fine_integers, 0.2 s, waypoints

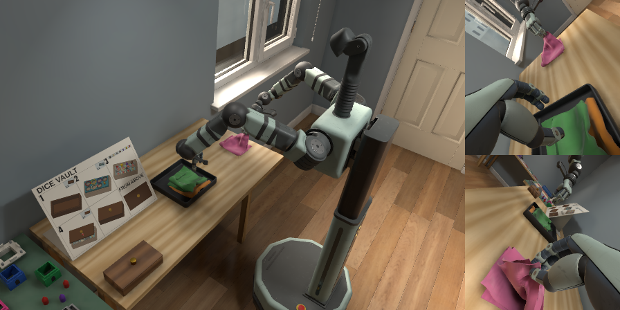R 530 -126 87, 2 30 -95, 12 95 30, 0, tips 14 35 103, 20 46 104, 4 45 104, -8 36 47. L 518 291 143, 3 -8 -100, -34 94 -9, 40, tips 13 -13 104, 20 -66 105, 5 -66 105, -9 -33 55. Base. Camera -263 1276 1194, 41 -67 -62, -82 -57 8
52952,-12599,8668,1838,30972,4849,0,1365,3511,10268,1994,4630,10435,431,4528,10399,-834,3631,4654,51805,29124,14287,-5449,30736,-1319,3998,1252,-1320,10441,1986,-6587,10542,534,-6570,10547,-859,-3346,5538,0,0,0

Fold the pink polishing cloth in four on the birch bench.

52911,-10797,10668,1957,31010,4589,0,1482,4590,9824,1858,4025,10188,429,4132,10180,-832,3634,4647,51807,29118,14292,-5450,30737,-1328,4004,1265,-1295,10441,1983,-6593,10540,529,-6509,10539,-860,-3338,5537,34,-18,0
